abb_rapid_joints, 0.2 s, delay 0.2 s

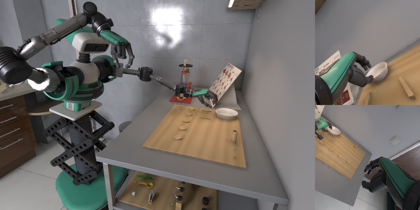R joints 152 64 -93 111 -85 93 -134, 468 -238 351, 6 0 -100, 100 1 6, 27, tips 14 26 124, 24 68 125, 7 68 125, -10 40 66, -22 39 60. L joints 93 32 -93 64 -7 -32 98, 834 181 79, 71 -1 -70, -70 1 -71, 24, tips 15 -27 124, 24 -67 126, 6 -66 125, -10 -40 66, -21 -39 59. Torso joints 162. Base. Camera 824 -885 447, -29 89 -35, 95 31 0
T_ROB_R: MoveAbsJ [151.8,64.1,-92.5,110.8,-84.9,93.2,-133.5], vmax, fine, tool0;
T_ROB_R: g_MoveTo 26.8;
T_ROB_R: Set_thumb [14.5,26.3,124.3];
T_ROB_R: Set_index [23.5,68.0,125.1];
T_ROB_R: Set_middle [6.8,68.3,125.0];
T_ROB_R: Set_ring [-9.7,39.9,66.0];
T_ROB_R: Set_little [-21.6,38.7,59.9];
T_ROB_L: MoveAbsJ [93.5,31.6,-92.6,64.0,-7.3,-32.2,98.3], vmax, fine, tool0;
T_ROB_L: g_MoveTo 23.9;
T_ROB_L: Set_thumb [15.4,-27.4,124.5];
T_ROB_L: Set_index [23.9,-66.7,125.7];
T_ROB_L: Set_middle [6.3,-65.9,125.3];
T_ROB_L: Set_ring [-10.0,-40.1,65.7];
T_ROB_L: Set_little [-21.3,-39.3,59.2];
Set_torso [162.4];
Set_base [0.0,0.0,0.0];

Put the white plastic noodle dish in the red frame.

T_ROB_R: g_MoveTo 26.5;
T_ROB_R: Set_thumb [14.6,27.0,124.3];
T_ROB_R: Set_middle [6.8,68.4,125.0];
T_ROB_R: Set_ring [-9.8,39.8,66.0];
T_ROB_R: Set_little [-21.4,38.7,60.0];
T_ROB_L: MoveAbsJ [90.3,27.9,-91.0,56.8,-12.0,-29.4,101.2], vmax, fine, tool0;
T_ROB_L: Set_thumb [15.5,-27.4,124.5];
T_ROB_L: Set_ring [-10.0,-40.1,65.8];
T_ROB_L: Set_little [-21.1,-39.4,59.2];
Set_base [0.0,-0.1,0.0];
